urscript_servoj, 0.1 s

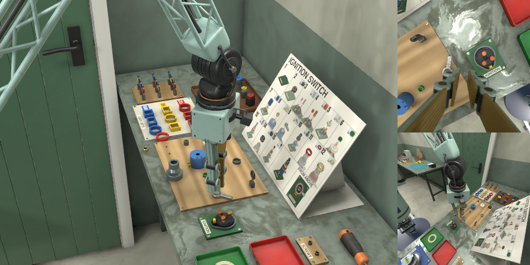R joints -27 42 110 0 28 66, 675 335 83, 0 0 -100, -62 -79 0, 18. Torso joints 162. Base. Camera 347 -676 938, 23 80 -55, 96 -28 -2
servoj([-0.4796, 0.7331, 1.9190, -0.0030, 0.4940, 1.1479])
rq_move(228)
set_torso([0.162])
set_base([0.000, 0.000, 0.0000])

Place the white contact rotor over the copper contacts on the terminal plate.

servoj([-0.5377, 0.7691, 1.8172, -0.0016, 0.5590, 1.1960])
rq_move(221)
set_base([0.000, 0.000, -0.0002])
